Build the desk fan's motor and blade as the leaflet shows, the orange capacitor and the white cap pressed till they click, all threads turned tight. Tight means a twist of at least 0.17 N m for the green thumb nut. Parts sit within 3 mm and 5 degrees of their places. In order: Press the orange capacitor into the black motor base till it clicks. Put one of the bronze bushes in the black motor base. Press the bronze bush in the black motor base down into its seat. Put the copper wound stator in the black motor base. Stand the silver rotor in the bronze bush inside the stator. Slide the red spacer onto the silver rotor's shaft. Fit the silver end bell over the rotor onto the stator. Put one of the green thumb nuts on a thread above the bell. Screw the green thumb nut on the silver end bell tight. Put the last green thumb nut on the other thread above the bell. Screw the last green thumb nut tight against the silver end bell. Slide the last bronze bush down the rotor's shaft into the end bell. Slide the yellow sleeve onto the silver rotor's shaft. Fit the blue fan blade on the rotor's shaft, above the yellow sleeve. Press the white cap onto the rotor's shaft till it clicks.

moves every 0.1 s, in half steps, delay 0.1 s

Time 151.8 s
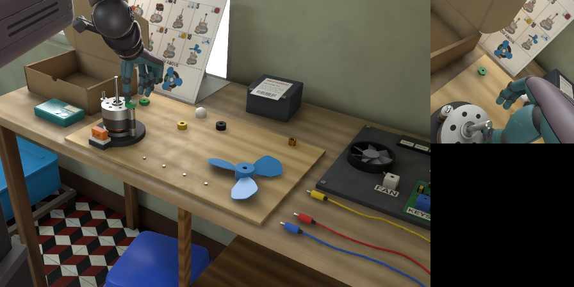C531 R460620502495600498540503592036t523523624i524574625m506574625r490540566l478539559e435482481

R507502452t490497500
R487502457t492493501
R470502464t495489502
R459502483t499488502
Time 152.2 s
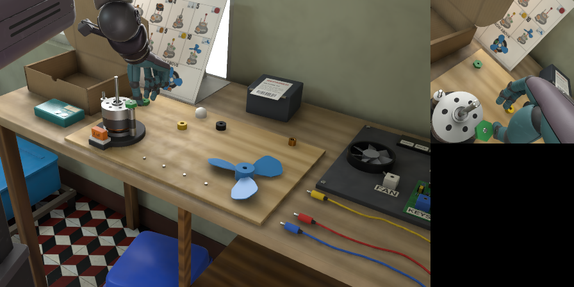C531 R462620495496600498540503592032t511528623i524574625m506574625r490540566l478539559e436483481

R458500500t502489501e458504505
R465500519t505493501
R479500532t507497501
R497500539t507501501
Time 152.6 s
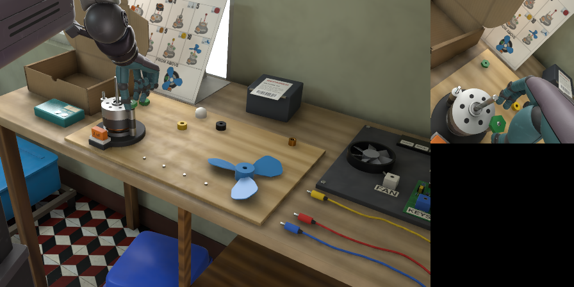C531 R455620496496600498540504592047t511512625i524574625m506574625r490540566l478539559e430483481

R514498537t507504500
R529498527t505508500
R541498512t502510499
R543498493t497511499
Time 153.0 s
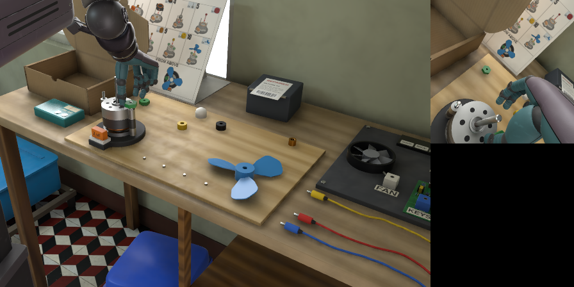C531 R458620502495600498540504592045t523514625i524574625m506574625r490540566l478539559e433482481

R540500475t493509499
R526502459t491504499
R508502451t490498500
R485502456t492494501
